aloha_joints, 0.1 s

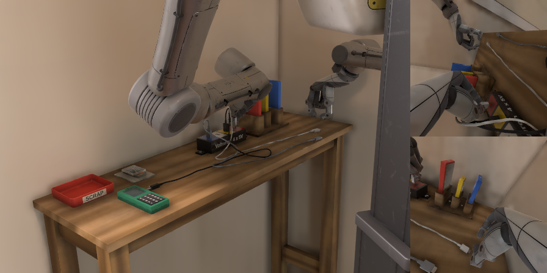R joints 28 20 -25 75 34 -54 8, 713 -188 40, -5 16 -99, 94 33 1, 7, tips 17 34 122, 19 67 124, 7 47 80, -11 44 71. L joints 26 18 -47 86 0 -47 -10, 690 80 71, 52 30 -80, -51 86 -2, 0, tips 17 -43 133, 18 -60 135, 7 -48 68, -11 -46 60. Torso joints 835. Base. Camera -574 415 449, 93 -18 -31, -21 -98 -4
[0.448, 0.316, -0.815, 1.499, 0.003, -0.812, -0.171, 0.00, 0.017, -0.043, 0.133, 0.018, -0.060, 0.135, 0.007, -0.048, 0.068, -0.011, -0.046, 0.060, 0.492, 0.345, -0.430, 1.309, 0.596, -0.946, 0.133, 0.07, 0.017, 0.034, 0.122, 0.019, 0.067, 0.124, 0.007, 0.047, 0.080, -0.011, 0.044, 0.071, 0.835, 0.000, 0.000, 0.000]

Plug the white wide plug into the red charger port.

[0.444, 0.312, -0.815, 1.487, -0.002, -0.800, -0.170, 0.00, 0.021, -0.077, 0.116, 0.025, -0.027, 0.116, 0.007, -0.048, 0.068, -0.011, -0.046, 0.060, 0.493, 0.345, -0.430, 1.308, 0.597, -0.946, 0.133, 0.06, 0.017, 0.034, 0.123, 0.019, 0.067, 0.124, 0.007, 0.047, 0.080, -0.011, 0.044, 0.071, 0.835, 0.000, 0.000, 0.000]
